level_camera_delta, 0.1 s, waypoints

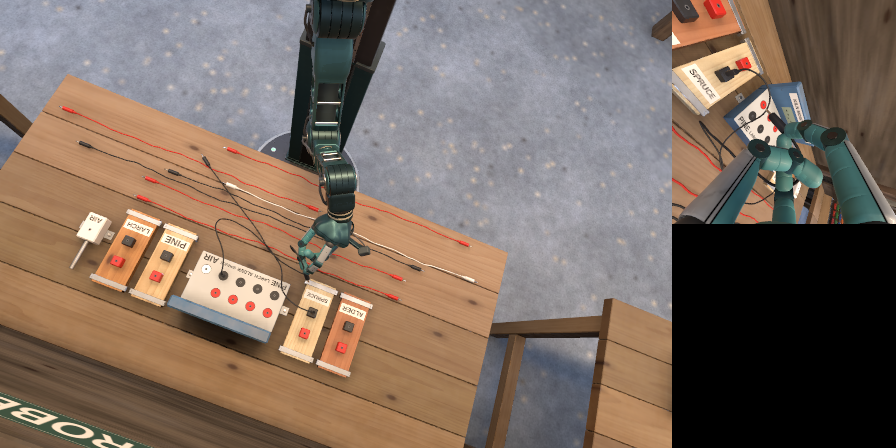R 87 981 167, -46 54 -71, -77 -63 2, 15, tips 0 29 106, 8 5 150, -8 4 150. Base. Camera 1194, 15 95 27, 99 -16 0

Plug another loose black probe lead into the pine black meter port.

R470497478509509512485t500500500i490495494m510495494 B500500500
